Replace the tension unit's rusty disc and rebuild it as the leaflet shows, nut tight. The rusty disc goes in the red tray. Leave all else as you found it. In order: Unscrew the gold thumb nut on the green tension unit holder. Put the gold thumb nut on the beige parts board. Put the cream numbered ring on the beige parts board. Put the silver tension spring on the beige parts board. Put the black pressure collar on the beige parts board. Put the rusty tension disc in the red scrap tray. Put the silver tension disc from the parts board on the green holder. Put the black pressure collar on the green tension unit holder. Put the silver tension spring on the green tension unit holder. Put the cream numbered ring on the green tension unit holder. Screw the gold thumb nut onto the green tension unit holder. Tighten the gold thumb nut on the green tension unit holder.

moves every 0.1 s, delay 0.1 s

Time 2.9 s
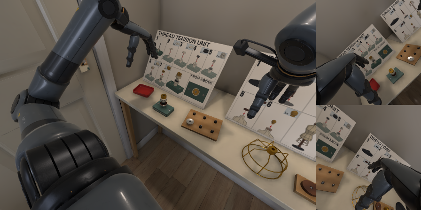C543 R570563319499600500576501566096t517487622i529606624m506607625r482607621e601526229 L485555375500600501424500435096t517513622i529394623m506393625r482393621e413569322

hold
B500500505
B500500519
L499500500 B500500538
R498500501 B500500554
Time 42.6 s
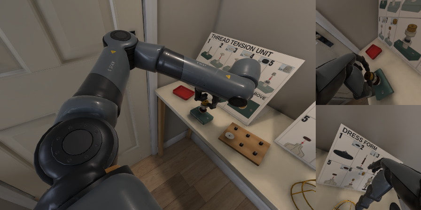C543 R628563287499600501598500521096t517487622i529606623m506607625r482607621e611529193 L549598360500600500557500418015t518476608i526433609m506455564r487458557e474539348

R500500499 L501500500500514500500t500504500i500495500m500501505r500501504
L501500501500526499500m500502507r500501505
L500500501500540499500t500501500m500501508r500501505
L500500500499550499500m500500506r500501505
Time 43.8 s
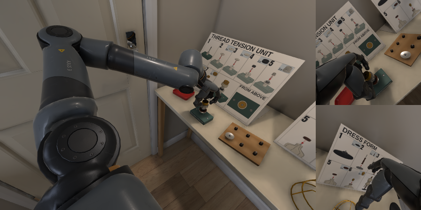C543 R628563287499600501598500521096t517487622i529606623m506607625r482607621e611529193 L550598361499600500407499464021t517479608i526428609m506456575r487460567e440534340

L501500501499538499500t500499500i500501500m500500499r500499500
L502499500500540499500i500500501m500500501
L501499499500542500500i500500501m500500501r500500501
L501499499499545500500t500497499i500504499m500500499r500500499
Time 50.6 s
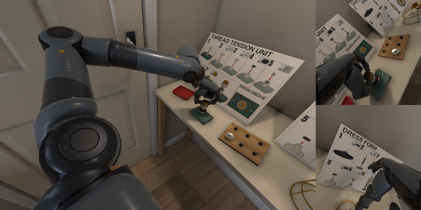C543 R628564287499600501598501521096t517487622i529606623m506607625r482607621e611529193 L550598361499600499402499478009t517472607i525437609m506456566r487459558e440535340

L499500499501467500500m500499498r500499499
L500500500501474500500
L500498500501485500500
L500497500
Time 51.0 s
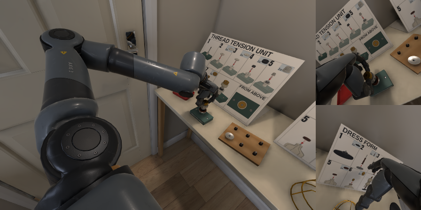C543 R628563287499600501598501521096t517487622i529606623m506607625r482607621e611529193 L550598361500600500421500439010t517472607i525437609m506455564r487458557e440536340

L500497500500499500500
hold
hold
hold
L500496499
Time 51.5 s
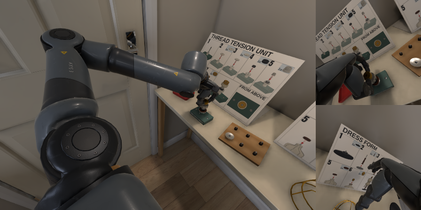C543 R628563287499600501598500521096t517487622i529606623m506607625r482607621e611529193 L550597361500600500422500437010t517472607i525437609m506455564r487458557e440536340

L501491498
L505487493500502500500
L510486485500504500500e509496502
L519490473500505500500e516497506
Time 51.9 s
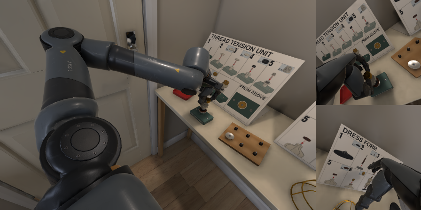C543 R628563287499600501598500521096t517487622i529606623m506607625r482607621e611529193 L552593359500600500421500439010t517472607i525437609m506455564r487458557e441535340

L526496463500505500500e525501510
L530499457500505500500e532504512
L531500456500506500500e535504511
L530504458500506500500e537507510
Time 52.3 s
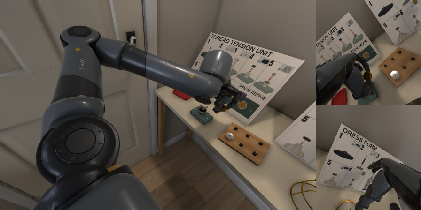C543 R628563287499600501598500521096t517487622i529606623m506607625r482607621e611529193 L563591343500600500417500445010t517472607i525437609m506455564r487458557e450535344

L527509461500506500500e537508508
L523516467500506500500e533510506
L518521474500506499500
R500500500 L513526481500506499500
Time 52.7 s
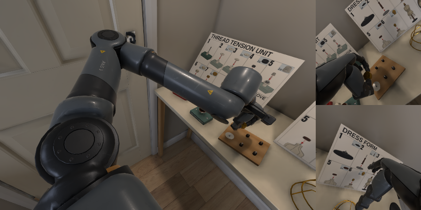C543 R628563287499600501598500521096t517487622i529606623m506607625r482607621e611529194 L575597327499600500412500453010t517472607i525437609m506455564r487458557e466538348

L507527488500505499500
L503524494499505499500
L501519498499504500500
L500511499500502500500
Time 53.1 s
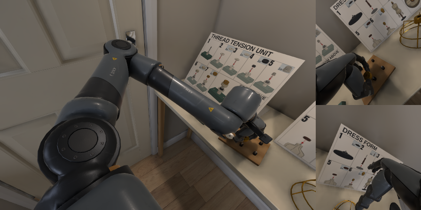C543 R628563287499600501598500521096t517487622i529606623m506607625r482607621e611529193 L578608322500600500408500460010t517472607i525437609m506455564r487458557e472545349

hold
hold
hold
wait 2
L501502500
